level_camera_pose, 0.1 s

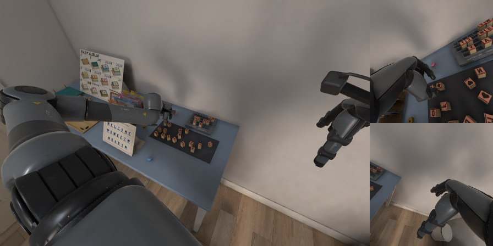R 294 240 181, 0 100 0, 65 0 76, 96, tips 17 -13 122, 29 106 123, 6 107 125, -18 107 121. L -97 563 577, 0 100 -1, -21 -1 -98, 11, tips 16 -28 123, 25 -66 125, 6 -44 75, -13 -40 67. Camera 622, 0 72 70, 100 0 0
R574560295500600500565500576096t500500500i500500500m500500500r500500500 L476641394500600499479499402011t500500500i500500500m500500500r500500500

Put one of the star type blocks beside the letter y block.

R573560295 L476642394500600499479499402011i500501500
